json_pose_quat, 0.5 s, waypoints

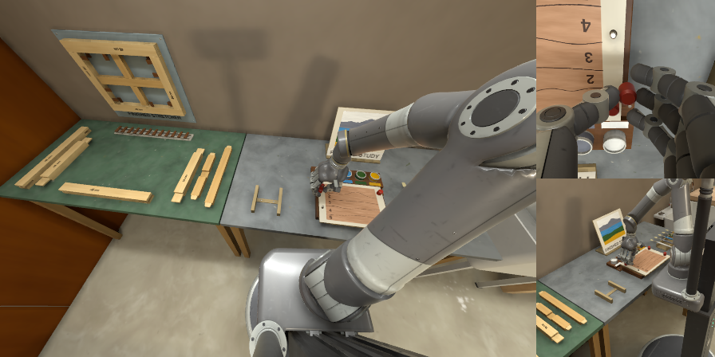R 446 -75 104, 2 7 -100, 11 99 7, 17, tips 0 -19 175, 30 14 176, 0 22 179, -30 13 177. Base. Camera 13 158 777, 58 1 -81, 2 -100 0
{"arm": {"position": [0.446, -0.075, 0.104], "rotation": [0.008, 0.055, 0.998, 0.037], "gripper": 0.017, "thumb": [0.000, -0.019, 0.175], "index": [0.030, 0.014, 0.176], "middle": [0.000, 0.022, 0.179], "ring": [-0.030, 0.013, 0.177]}, "base": [0.000, 0.000, 0.000]}

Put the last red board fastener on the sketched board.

{"arm": {"position": [0.381, -0.082, 0.089], "rotation": [0.003, 0.055, 0.998, 0.038], "gripper": 0.003, "thumb": [0.000, -0.017, 0.175], "index": [0.030, 0.017, 0.177], "middle": [0.000, 0.015, 0.177], "ring": [-0.030, 0.016, 0.177]}}
